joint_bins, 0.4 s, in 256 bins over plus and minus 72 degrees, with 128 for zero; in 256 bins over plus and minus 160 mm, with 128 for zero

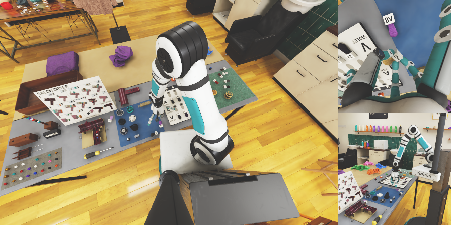R joints -34 33 129 2 18 5, 379 222 880, 0 1 -100, 88 47 0, 23, tips 0 -15 148, 112 -37 129, 12 20 148, -10 17 146, -112 -37 129. Torso joints 763. Base. Camera 2 182 1687, 43 -4 -90, -10 -100 0

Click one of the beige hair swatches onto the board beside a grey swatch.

156 132 118 128 133 149 12 128 128 128 128 128 128 128 128 128 128 128 128 128 128 128 128 128 128 128
